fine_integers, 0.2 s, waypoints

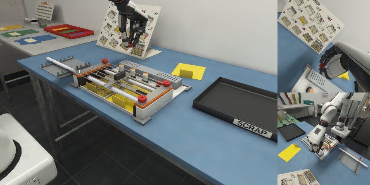R 732 136 130, -2 1 -100, 100 8 -2, 17, tips 20 47 176, 34 84 177, 9 86 178, -15 61 79, -31 59 72. Base. Camera 69 -472 380, 67 55 -50, 64 -77 1
73177,13633,12980,-21185,-22935,163,1700,2037,4651,17605,3372,8368,17719,872,8594,17826,-1465,6088,7937,-3114,5915,7218,0,0,0

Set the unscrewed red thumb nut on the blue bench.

77061,13369,12374,-23555,-20777,214,239,2234,5952,17205,3260,7904,17557,855,7782,17516,-1460,6068,7937,-3038,5896,7269,0,0,1
